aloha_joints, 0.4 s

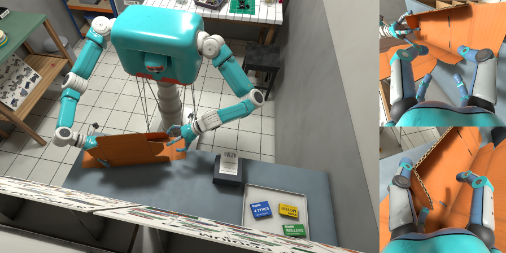R joints 62 25 -40 48 103 -86 0, 548 -86 822, -25 72 -64, 93 36 5, 126, tips 0 -71 124, 40 0 123, 0 86 115, -39 0 122. L joints 28 52 -16 113 86 -67 10, 466 205 892, 29 -72 -64, -77 23 -60, 70, tips 0 42 123, 41 0 123, 0 -42 123, -42 0 123. Torso joints 376. Base. Camera 903 414 1747, -52 -16 -84, -26 96 -2
[0.488, 0.913, -0.286, 1.981, 1.509, -1.174, 0.172, 0.56, 0.000, 0.042, 0.123, 0.041, 0.000, 0.123, 0.000, -0.042, 0.123, -0.042, 0.000, 0.123, 1.088, 0.435, -0.692, 0.841, 1.796, -1.498, -0.001, 1.00, 0.000, -0.071, 0.124, 0.040, 0.000, 0.123, 0.000, 0.086, 0.115, -0.039, 0.000, 0.122, 0.376, 0.000, 0.000, 0.000]

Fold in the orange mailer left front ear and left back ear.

[0.445, 0.909, -0.267, 2.059, 1.467, -1.188, 0.811, 0.56, 0.000, 0.042, 0.122, 0.042, 0.000, 0.123, 0.000, -0.042, 0.122, -0.042, 0.000, 0.123, 1.085, 0.426, -0.696, 0.821, 1.792, -1.496, -0.008, 1.00, 0.002, -0.065, 0.126, 0.039, 0.000, 0.123, -0.002, 0.081, 0.118, -0.059, 0.000, 0.122, 0.376, 0.000, 0.000, 0.000]
